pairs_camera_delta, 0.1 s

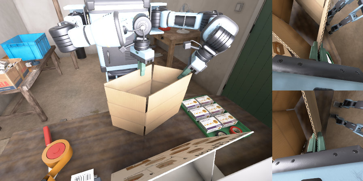R 26 -85 607, 2 78 63, -59 -50 64, 3. L 213 -67 610, -46 59 67, 35 -57 74, 3. Base. Camera 586, -2 -80 -59

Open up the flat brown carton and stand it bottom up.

R: position x=+26 y=-6 z=+26 rotation rx=+0.6 ry=-2.5 rz=-0.8 grip=-3 | L: position x=+14 y=+6 z=+8 rotation rx=-0.4 ry=+8.3 rz=+5.6 grip=-3 | base forward=+0 left=+0 turn_left=+0.0
